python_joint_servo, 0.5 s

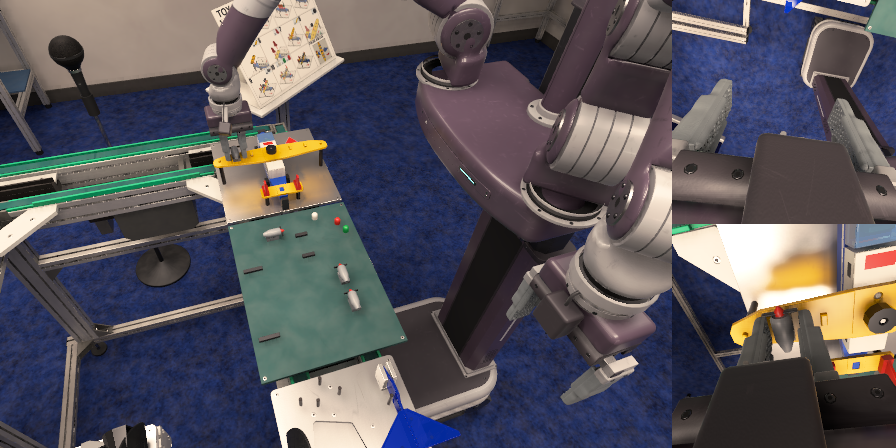R joints 15 50 22 72 0 35 76, 514 -310 1024, 0 0 -100, -100 0 0, 28. L joints 48 -5 25 117 0 44 -48, 252 398 1234, 0 0 -100, 0 -100 0, 94. Torso joints 909. Base. Camera 563 522 1685, -23 -62 -75, -95 32 3
right.servo_j([0.260, 0.876, 0.387, 1.261, -0.005, 0.618, 1.320])
right.gripper.move(0.028)
left.servo_j([0.834, -0.093, 0.428, 2.038, 0.000, 0.769, -0.834])
left.gripper.move(0.094)
torso.move(0.909)
base.move(0.000, 0.000, 0.000)

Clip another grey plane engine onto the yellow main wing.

right.servo_j([0.206, 0.745, 0.389, 1.351, 0.001, 0.654, 1.166])
right.gripper.move(0.031)
left.servo_j([0.833, -0.092, 0.428, 2.037, 0.000, 0.769, -0.833])
